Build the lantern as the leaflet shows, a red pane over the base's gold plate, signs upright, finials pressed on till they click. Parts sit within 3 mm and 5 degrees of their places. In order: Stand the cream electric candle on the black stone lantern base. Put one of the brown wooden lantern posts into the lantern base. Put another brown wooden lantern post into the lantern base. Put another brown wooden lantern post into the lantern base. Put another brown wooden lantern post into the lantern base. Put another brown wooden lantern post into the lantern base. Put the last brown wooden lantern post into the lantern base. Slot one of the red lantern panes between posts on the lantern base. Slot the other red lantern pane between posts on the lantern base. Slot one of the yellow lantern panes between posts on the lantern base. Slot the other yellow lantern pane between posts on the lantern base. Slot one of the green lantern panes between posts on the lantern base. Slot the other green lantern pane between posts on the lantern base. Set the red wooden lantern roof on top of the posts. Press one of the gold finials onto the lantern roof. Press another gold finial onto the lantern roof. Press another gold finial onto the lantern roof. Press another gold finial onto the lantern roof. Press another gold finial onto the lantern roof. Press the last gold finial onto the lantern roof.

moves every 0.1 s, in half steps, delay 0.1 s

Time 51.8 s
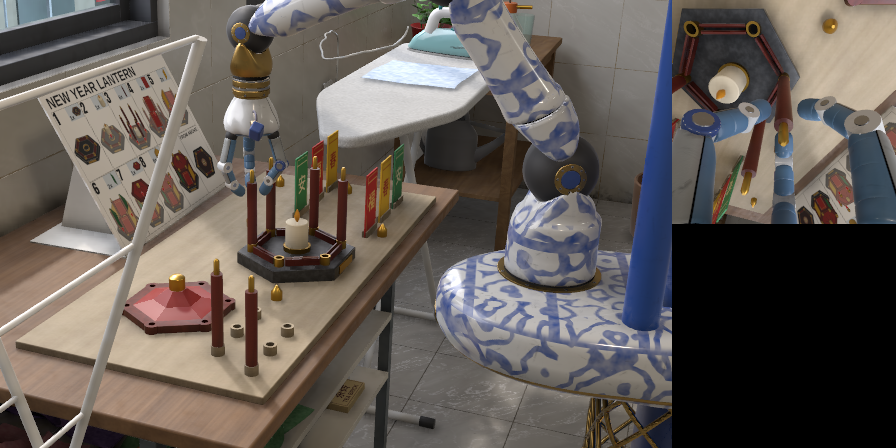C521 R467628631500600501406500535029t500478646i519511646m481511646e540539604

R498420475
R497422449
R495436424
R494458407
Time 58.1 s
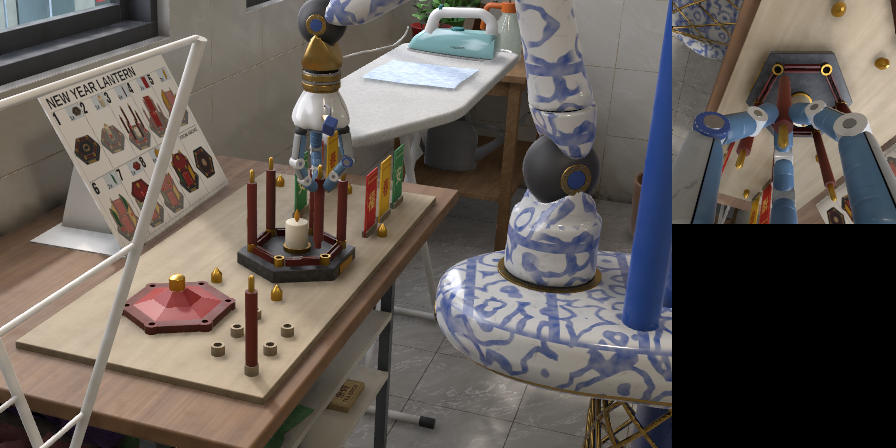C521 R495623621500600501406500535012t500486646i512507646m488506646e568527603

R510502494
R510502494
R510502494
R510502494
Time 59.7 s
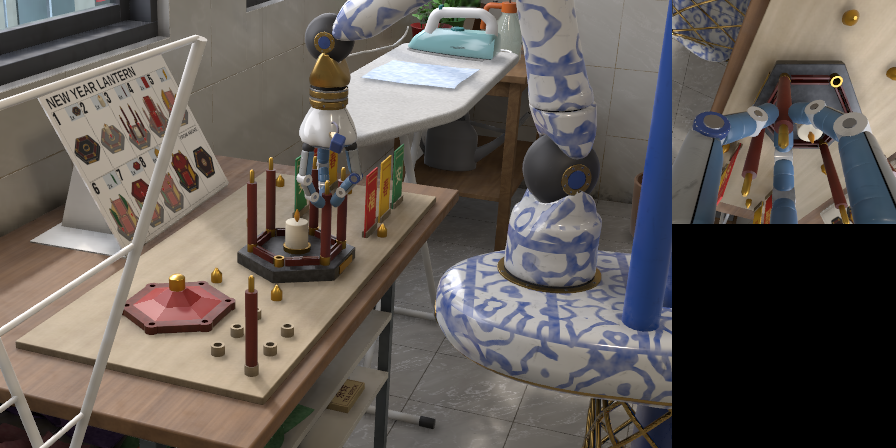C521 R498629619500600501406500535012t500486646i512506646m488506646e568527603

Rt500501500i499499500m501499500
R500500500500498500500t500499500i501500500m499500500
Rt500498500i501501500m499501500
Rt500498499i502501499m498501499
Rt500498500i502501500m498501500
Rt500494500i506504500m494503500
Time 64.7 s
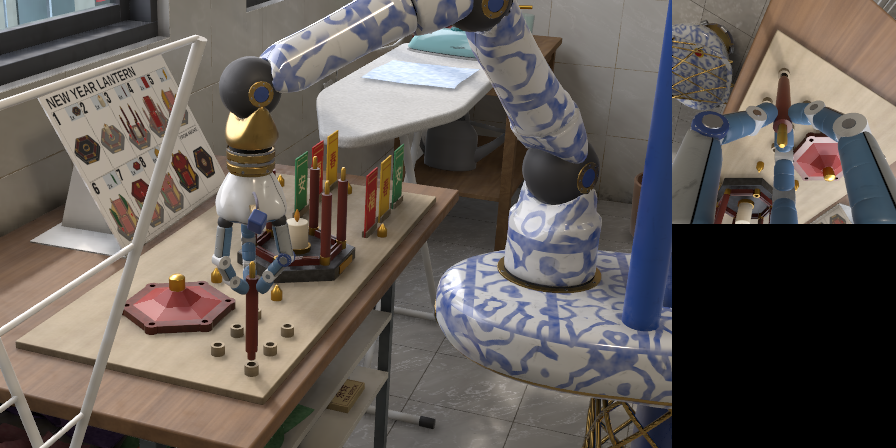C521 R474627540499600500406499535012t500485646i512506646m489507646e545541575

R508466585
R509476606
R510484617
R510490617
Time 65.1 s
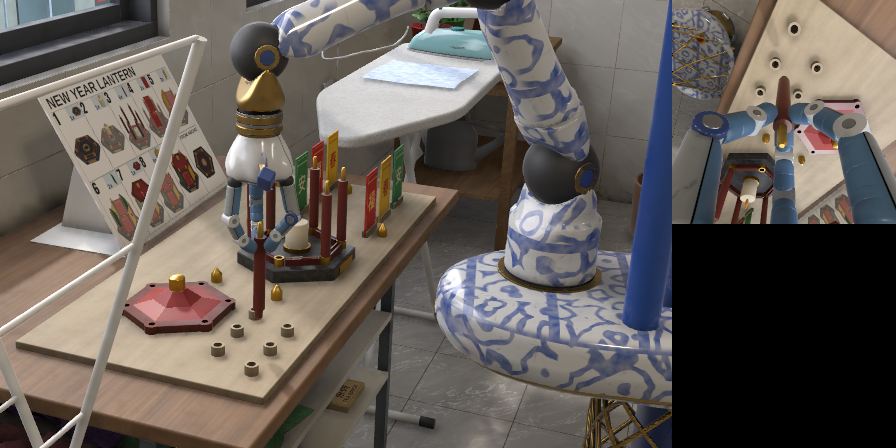C521 R476622558499600500406499535012t500485646i511506646m489507646e550536582

R511492615
R509494614
R509496614
R510498617
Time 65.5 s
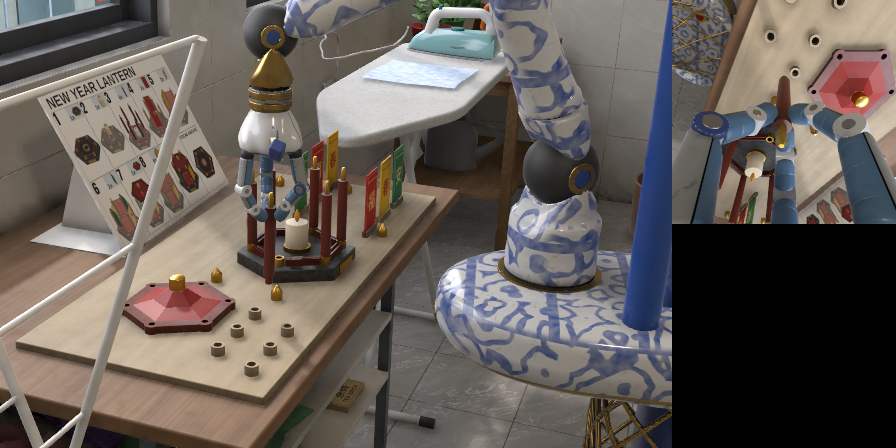C521 R478621585499600500406499535011t500485646i511506646m489507646e556531593

R510500617
R509502614t500508496i491495495m509493495
R508506608
R509508598
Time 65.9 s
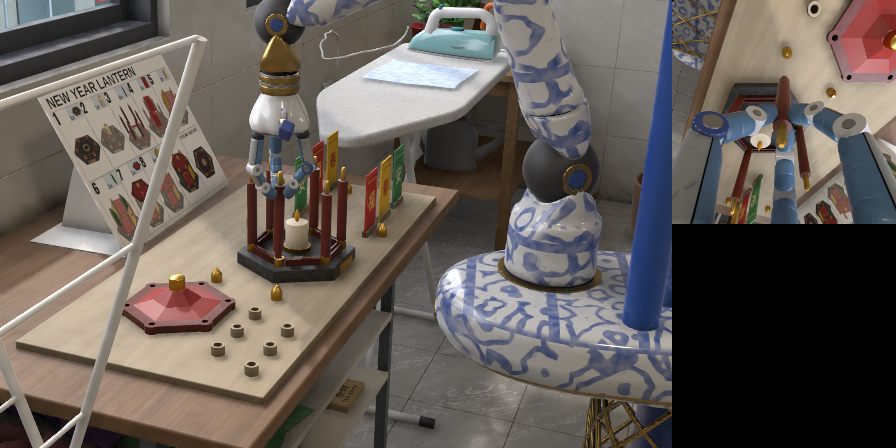C521 R480621609500600500406500535011t500485646i511507646m489507646e557530600

R507512568
R502512538
R502508517
hold
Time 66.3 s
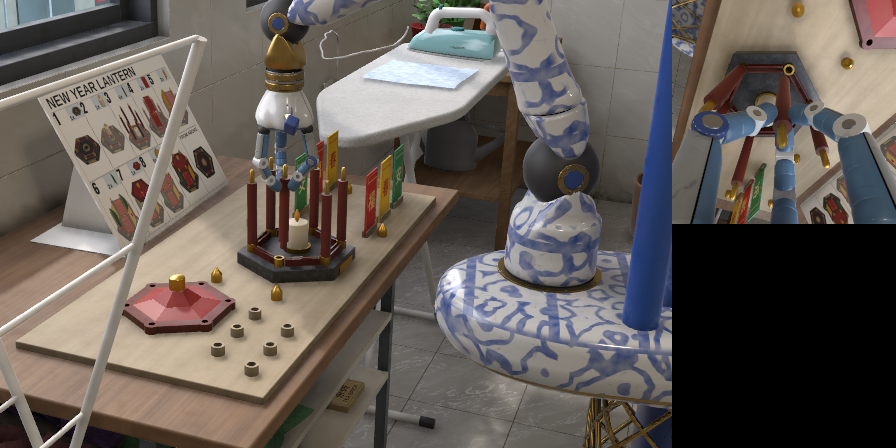C521 R481623619500600500406500535011t500485646i511507646m489507646e555531602

hold
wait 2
R498500499
R497500497
R496502493
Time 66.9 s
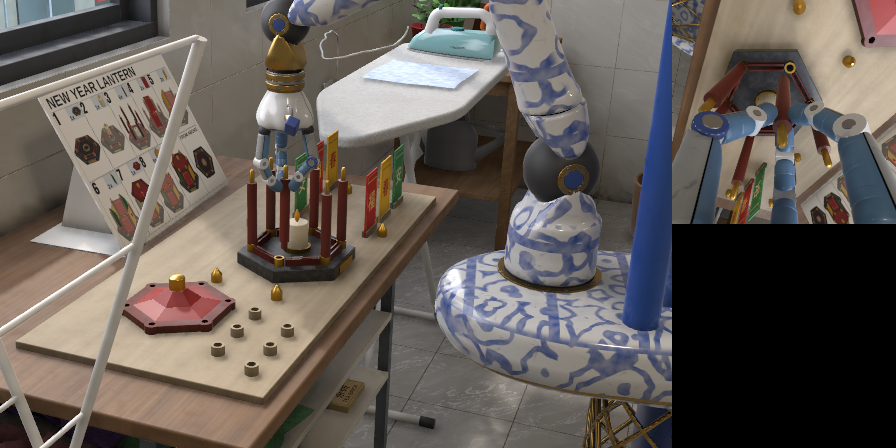C521 R481623619500600501406500535011t500485646i511507646m489507646e555531602

R495502488
R495502488
R494502490
R496502493
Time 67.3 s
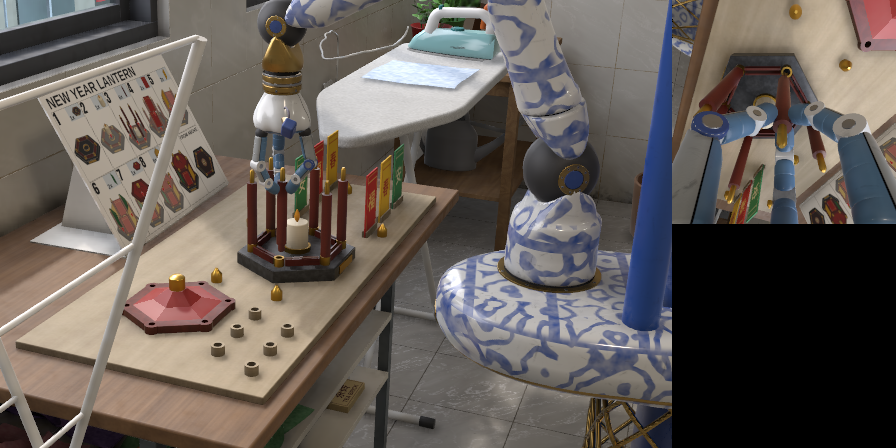C521 R480624617500600501406500535011t500485646i511507646m489507646e554531601

R497506495
R499510498i491493495m508493495
R500512500
R500512500
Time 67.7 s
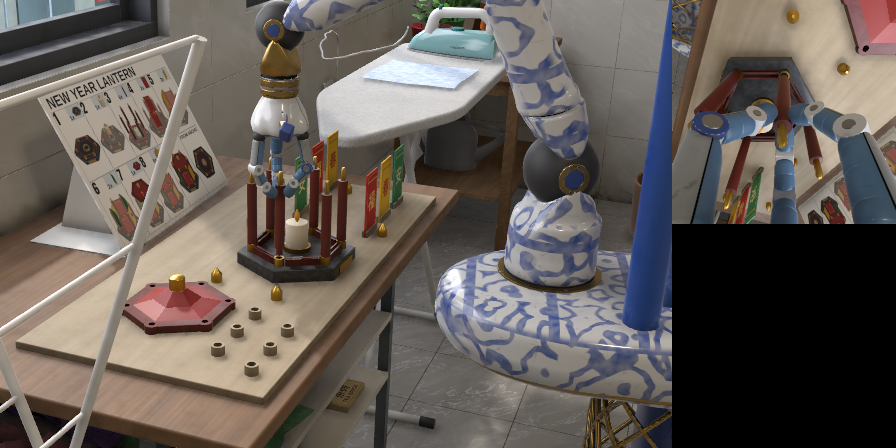C521 R479625616500600501406500535011t500485646i511507646m489507646e554531601

R500512500
R500514500
R500498500
R500494500
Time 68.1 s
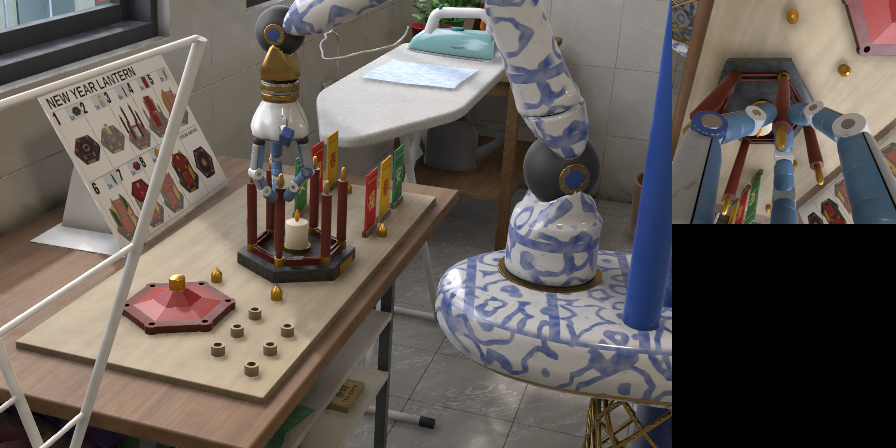C521 R479627616500600501406500535011t500484646i511506646m489506645e553532601

hold
hold
hold
hold
R501490502
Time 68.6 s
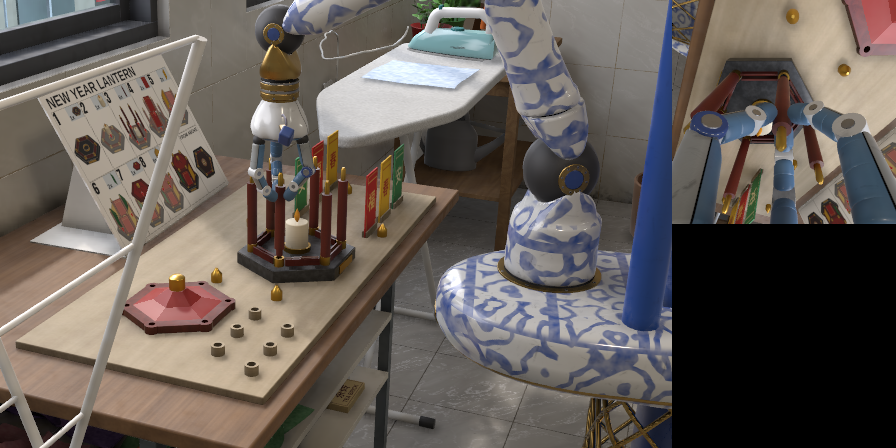C521 R479626616500600501406500535011t500484646i511506646m489506645e553531601

R503484505
R505486512
R508492517
R507496514
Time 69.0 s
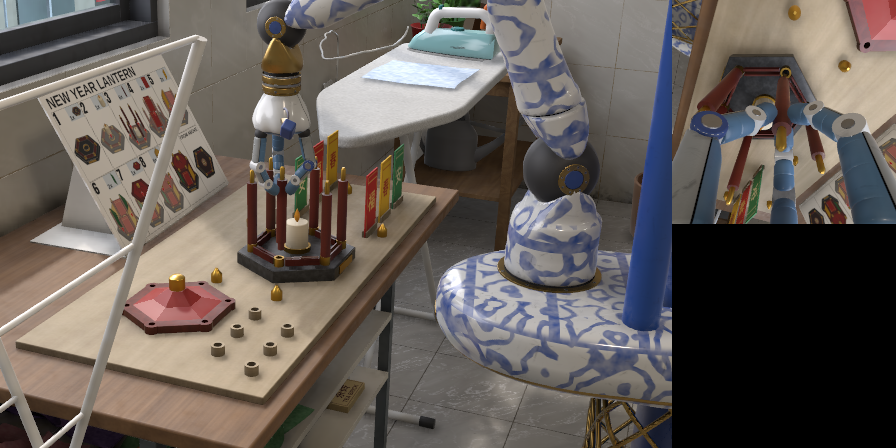C521 R480624618500600501406500535011t500484646i511506646m489506645e554531601

R504496507
R501498502
hold
hold
hold
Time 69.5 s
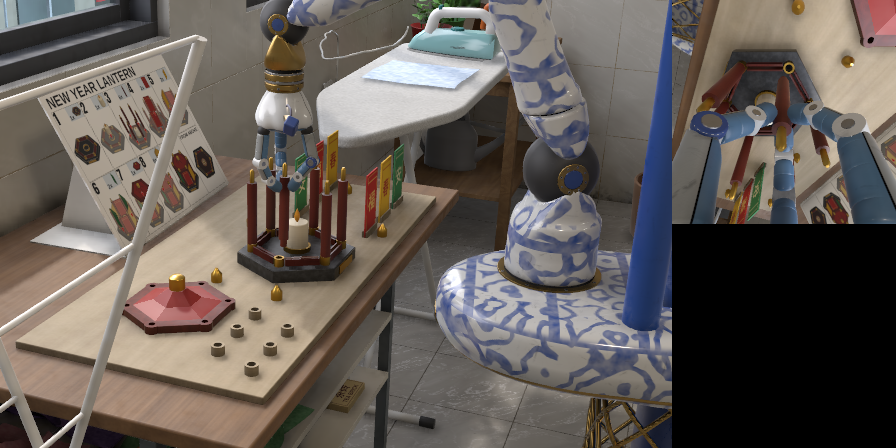C521 R481623619500600501406500535011t500484646i511506646m489506645e555531602

R497504495
R496506491
R496506491
R496504491
R496504491m507494496
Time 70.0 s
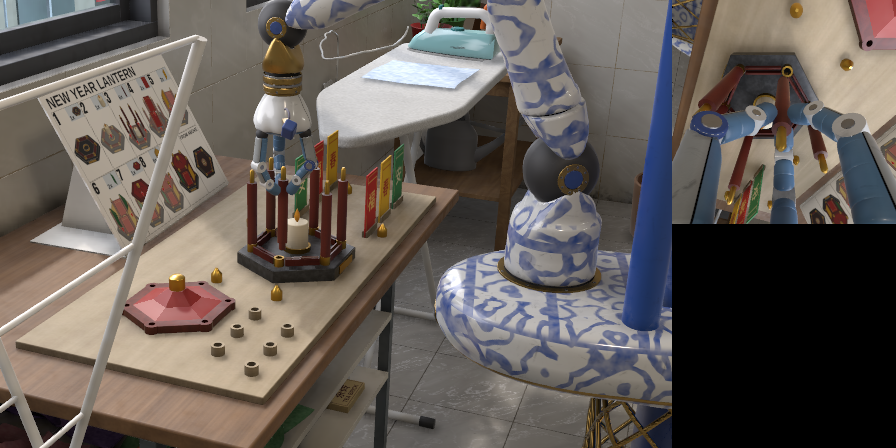C521 R480625618500600501406500535011t500484646i511506646m489506645e554531601

R495504488
R496506493
R499510498
R500512500
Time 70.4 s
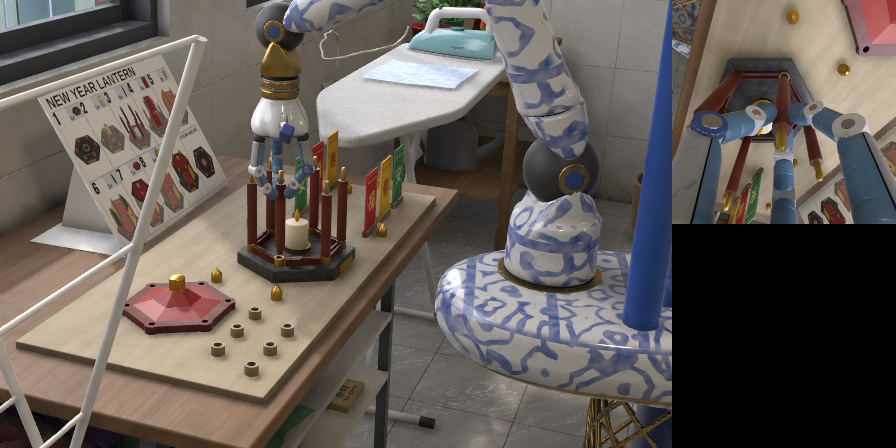C521 R479626616500600501406500535011t500484646i511506646m489506646e553531601

R500512500
R500510500
R500510500
R500510500
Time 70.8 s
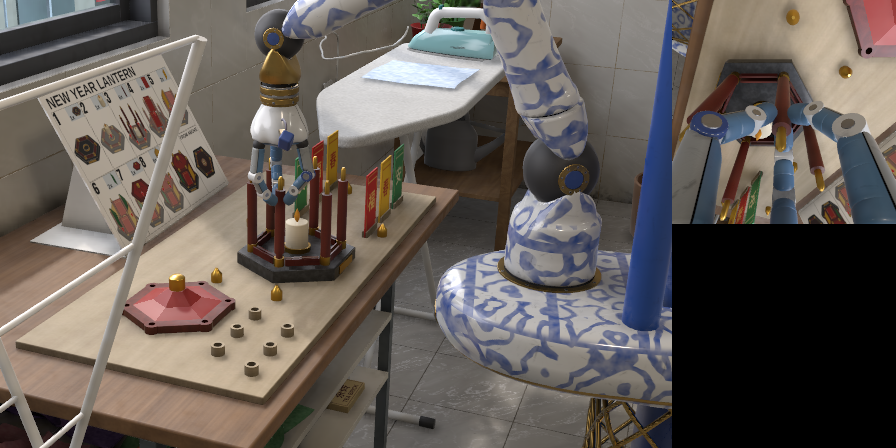C521 R479628616500600501406500535011t500484646i511506646m489506646e552532601

R500512500
R500510500
R500506500
hold
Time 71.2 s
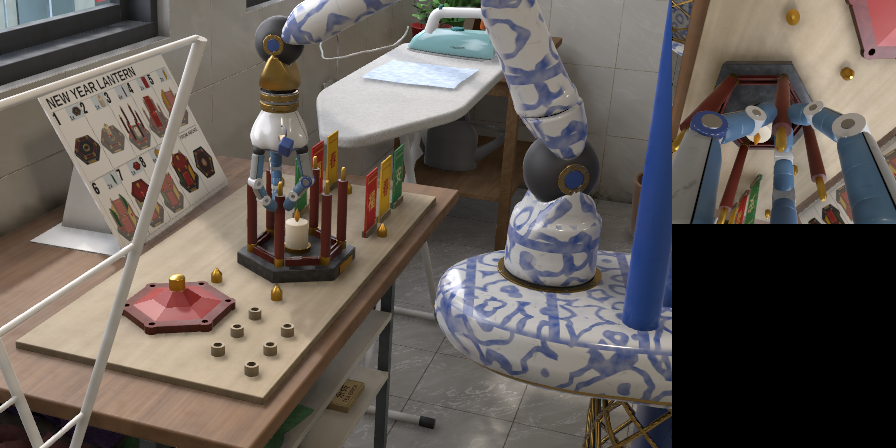C521 R479630616500600501406500535011t500484646i511506646m489506646e552532601

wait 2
R502502501500498500500t500506498i494496497m505496498
R502500501t500501499i499499499m501499499
Rt500499500i501500500m499500500
Rt500499500i501501500m499501500
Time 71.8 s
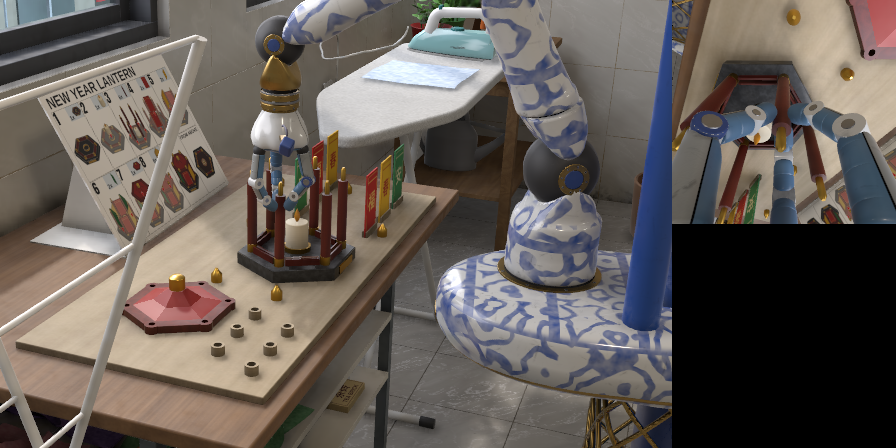C521 R479630616500600501406500534014t500483646i512507646m488507646e552532601

Rt500498500i502501500m498501500
Rt500498500i502501500m498501500
Rt500494500i507504500m494503500
R500496500t500498500i504502500m497502500
R500478500t500501500
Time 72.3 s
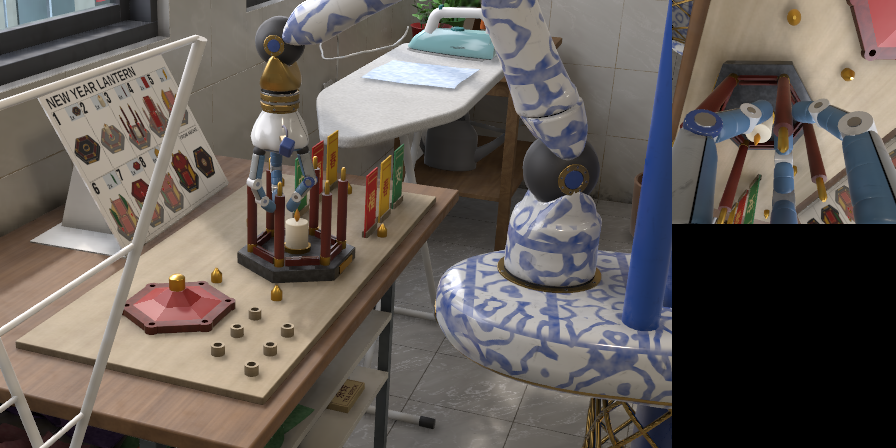C521 R479630616500600501406500534024t500478646i517510646m483509646e552532601

R499454502t500502500
R506428508m500501501
R514414518
R529424537
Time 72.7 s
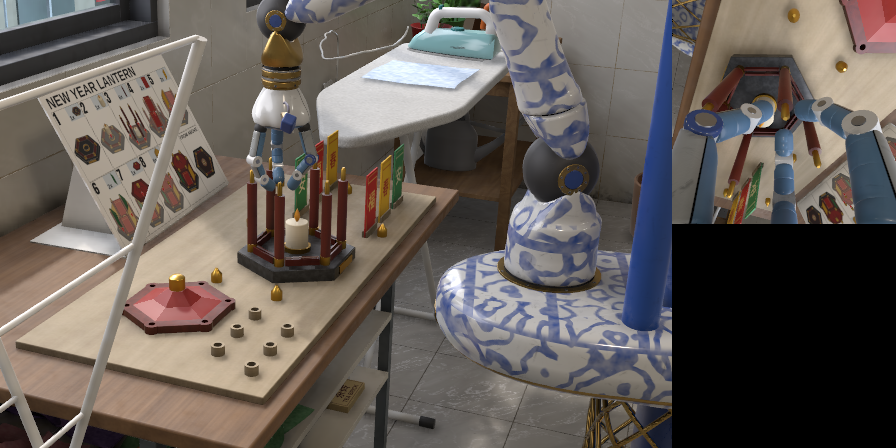C521 R481617618499600501406499534024t500480646i517509646m483510647e558530602

R543450557
R553482574
R557508581
R560524584
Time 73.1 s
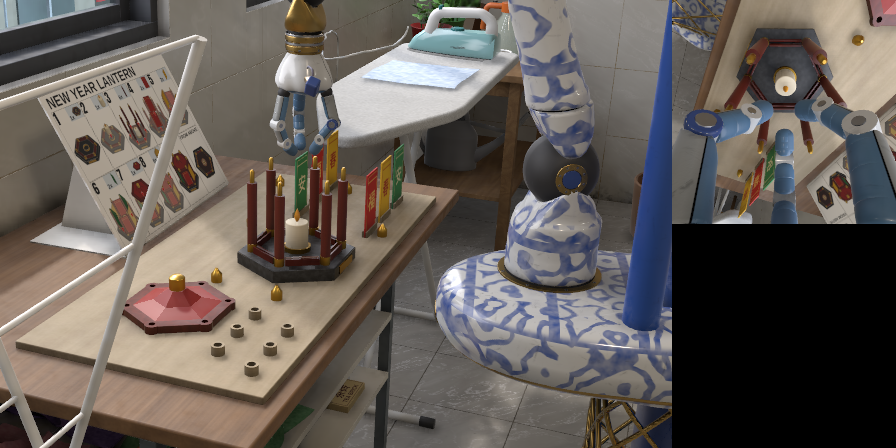C521 R489611630499600500406499534024t500480646i517509646m483510647e564528605

R560528584
R559530582
R559530582
R559532582
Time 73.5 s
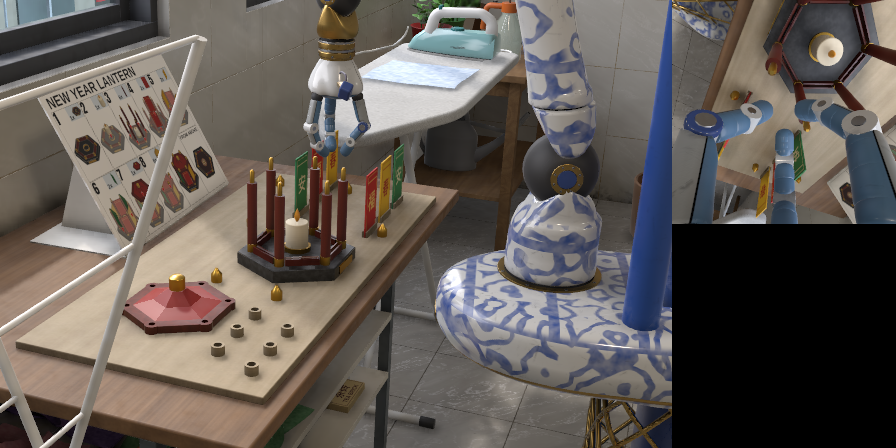C521 R502617647500600500406500534024t500480646i517509646m483510647e569527608

R559534580502498499500
R553536574
R547534564
R532528544500500500500
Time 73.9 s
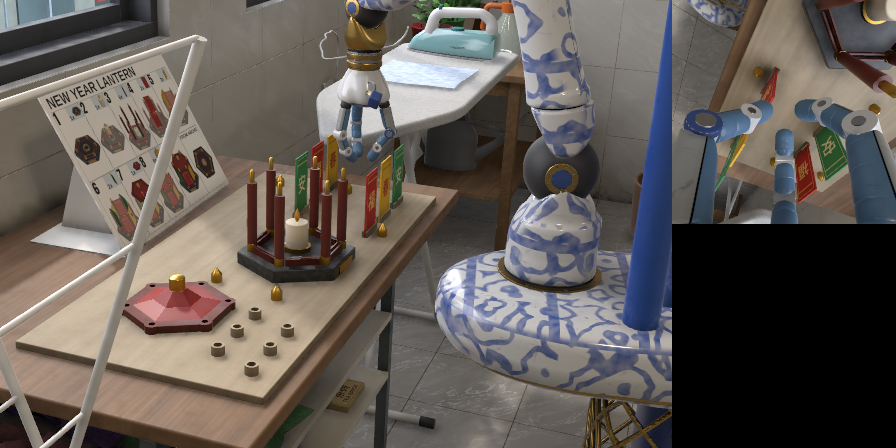C521 R515625665500600501406500533024t500480646i517509646m483510647e567528612

R517522523
R506512510
hold
hold
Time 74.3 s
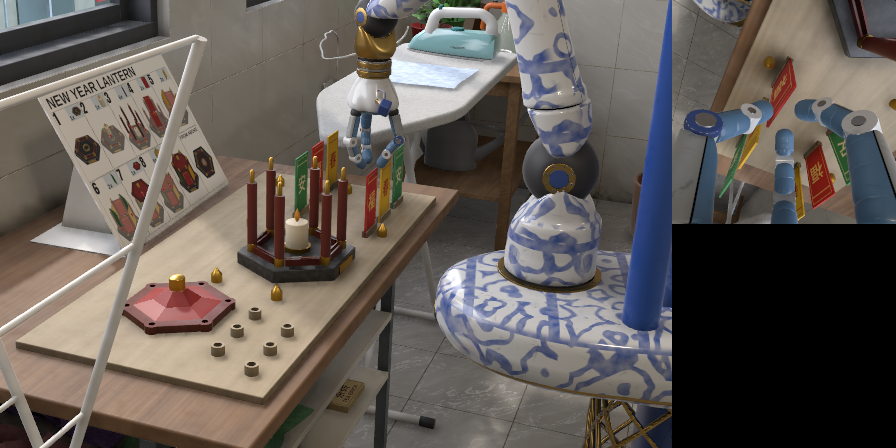C521 R517628669500600500406500533024t500480646i517509646m483510647e565528614

hold
hold
hold
R500510500500502500500
R500520500t500502501i498500501m503498500
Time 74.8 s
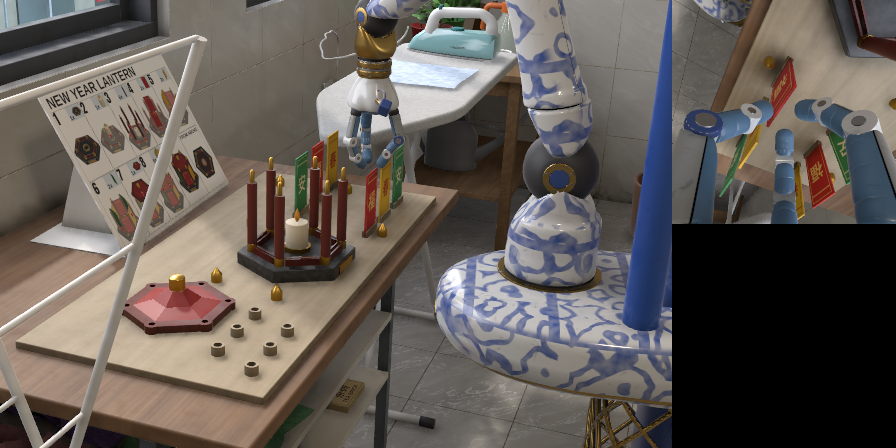C521 R517629669500600501406500534024t500480646i517509646m483510647e565528614

R499528502502502501500t500504501i496498501m505497500
R501530502t500505500i496498500m505497500
R502524501t500506500i495497500m505497500
R500516500t500506500i495497500m505497500
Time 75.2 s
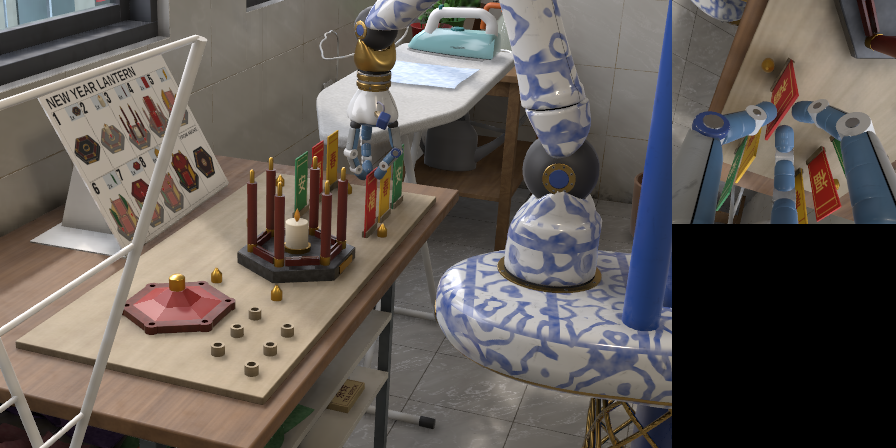C521 R517635669500600501406500535013t500486647i513508647m488507647e562529615

Rt500505500i495497500m505497500
Rt500506500i495497500m505496500
Rt500501499i494497499m501499499
Rt500500499i494496499
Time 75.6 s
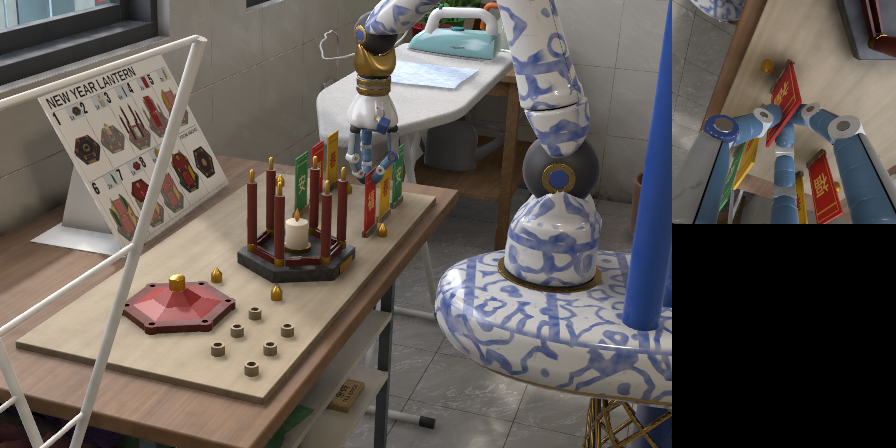C521 R517635669500600501406500535004t500490648i509506648m492506648e562529615

Rt500505498i496497498m506496497
Rt500510496i495495496m510493495
Rt500511496i494495495m510493495
Ri493494495
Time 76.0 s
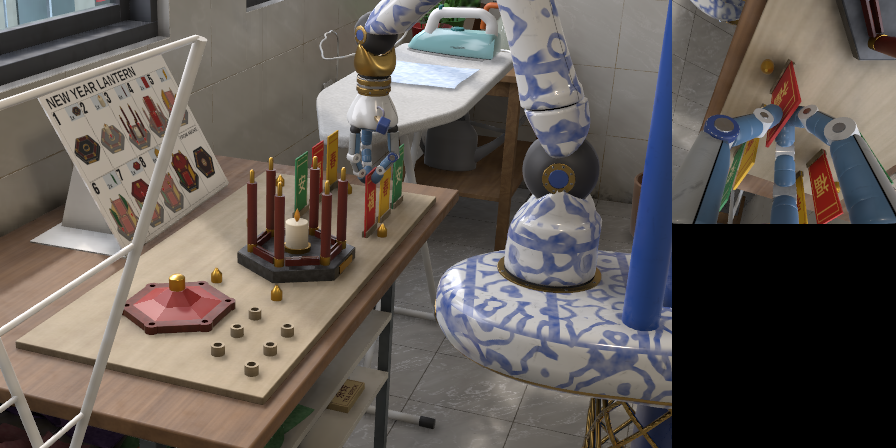C521 R517636669500600501406500535001t500490647i507505647m494505647e562529615

R500496500t500508496i493494495
R502476501
R502450499
R502422484
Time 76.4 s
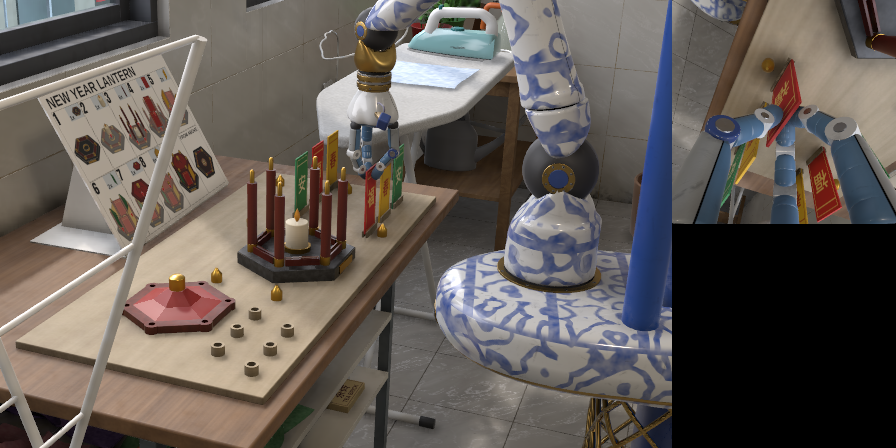C521 R518632669500600501406500535001t500490647i507505647m494505647e563529614

R502406469498500499500
R503398457499500498500i494493495m507492495
R500398452
R492402444499500498500
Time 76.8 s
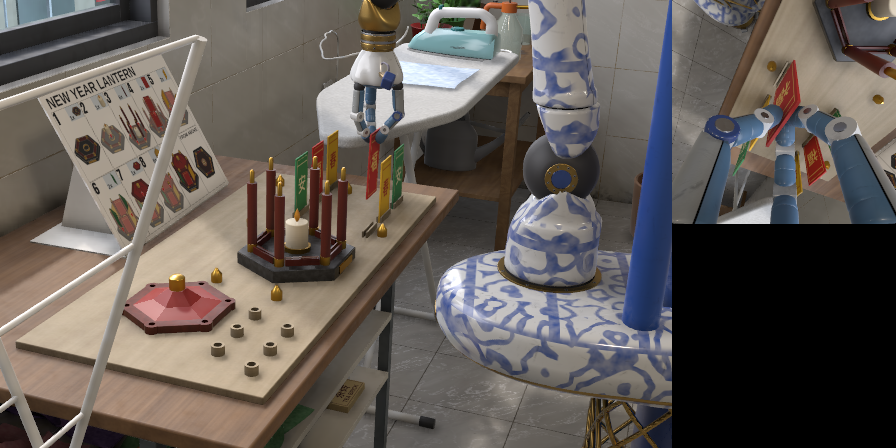C521 R518610661500600501406500535001t500490647i507504647m494504647e578525609

R487408434
R477422423497500497500
R469438415
R459456406
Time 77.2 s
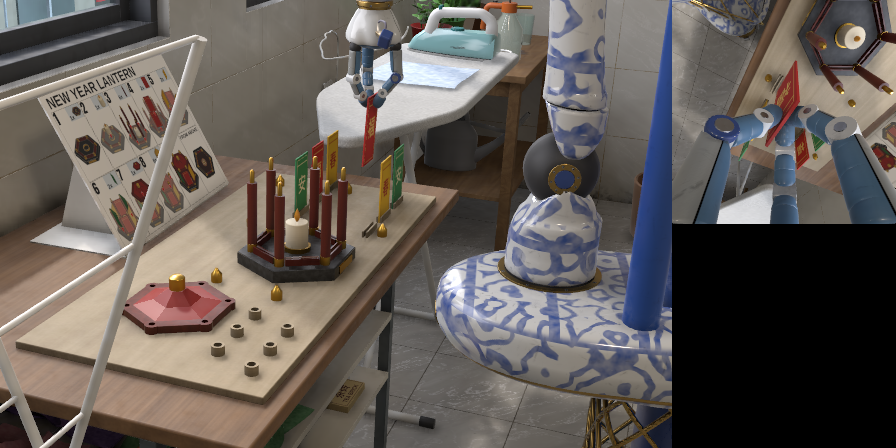C521 R514594646501600500406501535001t500490647i507504647m494504647e585525607

R454476403499500498500i495494496m506492495
R458510416
R467546437497498497500
R483580464
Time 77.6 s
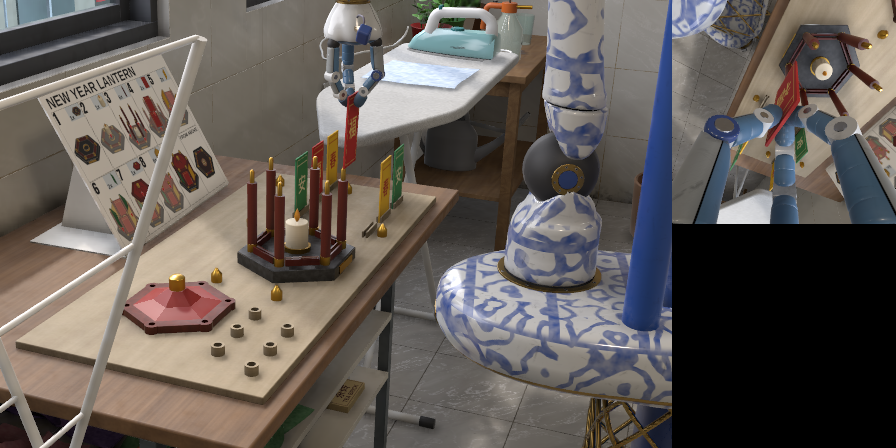C521 R506593630502600500406502535001t500490647i507504647m494504647e583525606

R492600485
R499606498498500501500
R499598502
R500570500
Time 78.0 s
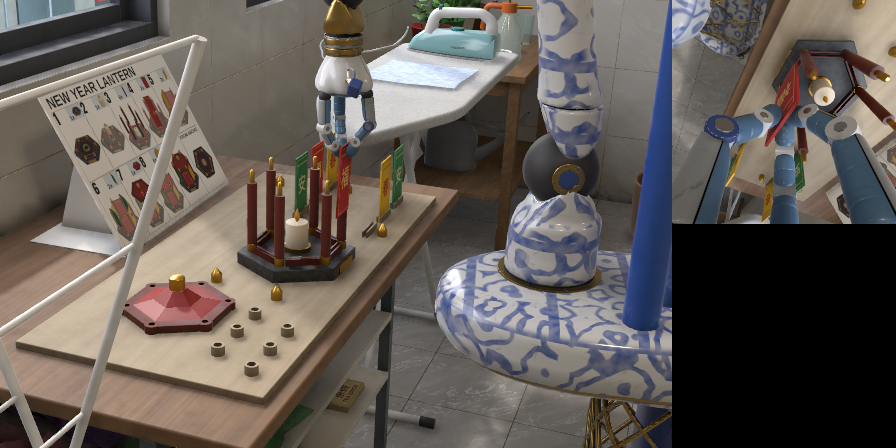C521 R504616627503600498406504534001t500490647i507504647m494504647e576525606

R500542500500500500500
R500516500t500509496i496494497
hold
R500500500
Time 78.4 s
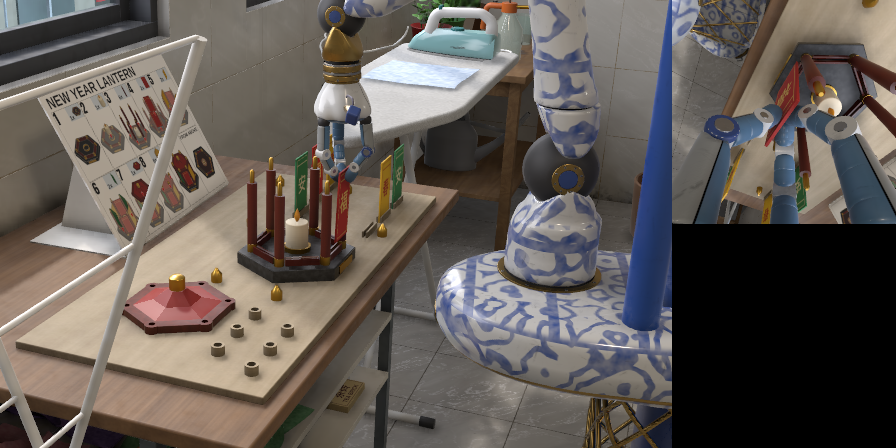C521 R504621627503600499406504534001t500490648i507504647m494504647e574526606

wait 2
R498502501
R493506502501502498500
R491508504
R491508504502502499500
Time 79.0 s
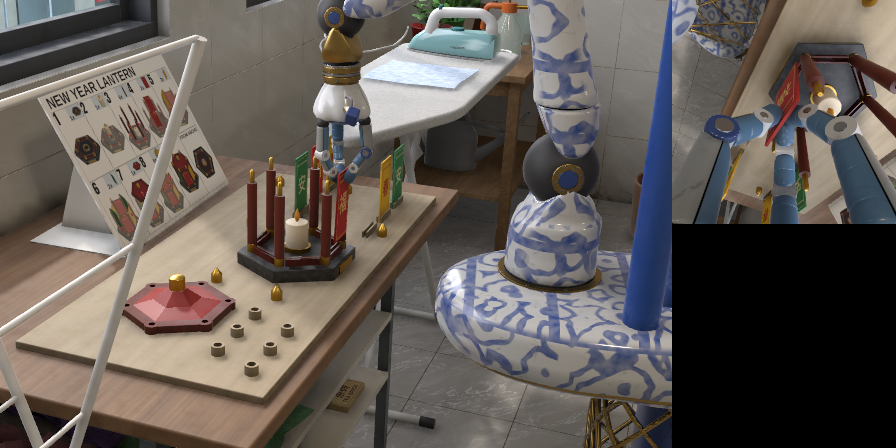C521 R504622627504600499406504535001t500490648i507504647m494504647e573526606

R491506504502502499500
R491506504
R491506504502502499500t500510495m505492496
R491506504502502499500
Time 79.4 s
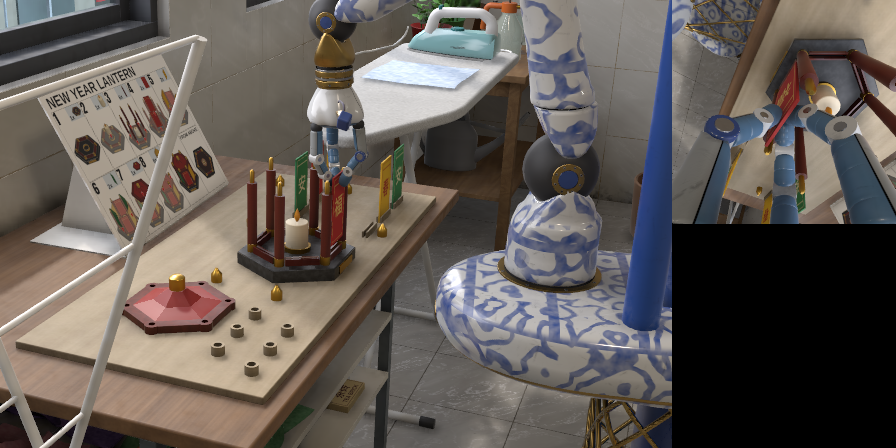C521 R501624628505600500407505536001t500490648i507504647m494504647e569527606

R494508500
R498510499
R502510501
R502512501
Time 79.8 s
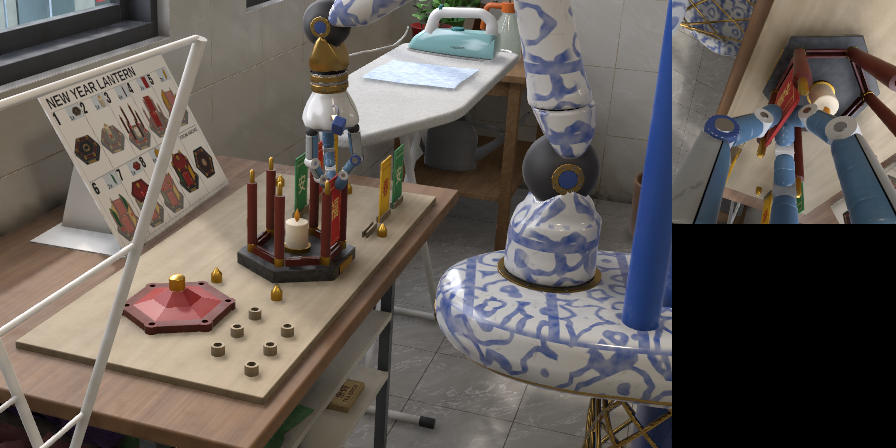C521 R500625628506600501407505537001t500490647i507504647m494504647e567527606

R500512500
R500510500
R498510501
R498512501
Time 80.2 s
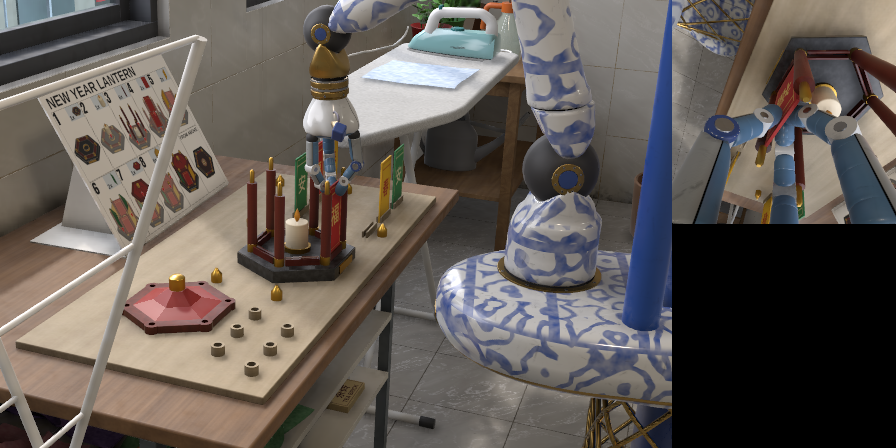C521 R501628628506600501407505537001t500490647i507504647m494504647e566527606

R498512499
R500510500
R500506500
hold
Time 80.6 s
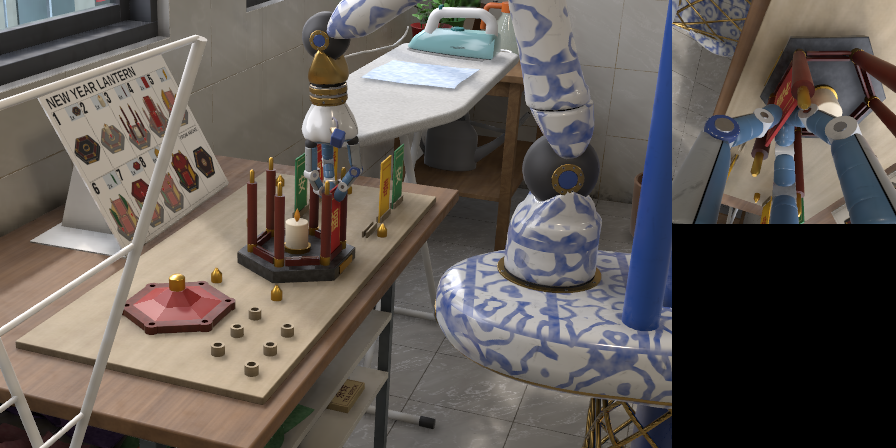C521 R500630628506600501407505537001t500490647i507504647m494504647e565528606

hold
Rt500505498i498497499m502496498
Rt500499500i499500500m501500500
Ri501500500m499500500
Rt500499500i502501500m498501500
Rt500499500i502501500m498501500
Rt500498500i503501500m497501500
Rt500492499i507504500m492504500
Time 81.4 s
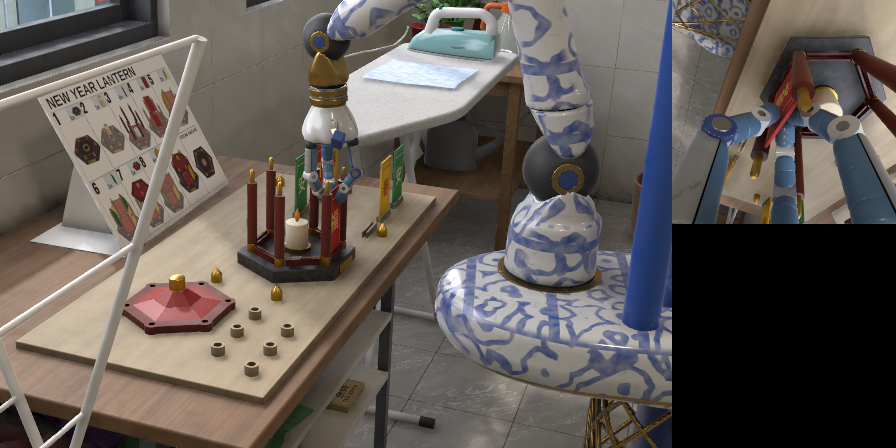C521 R500631628506600501407505537007t500487648i510506647m492506647e565528606

Rt500494499
Rt500497499
Ri502501500
Rm499500500
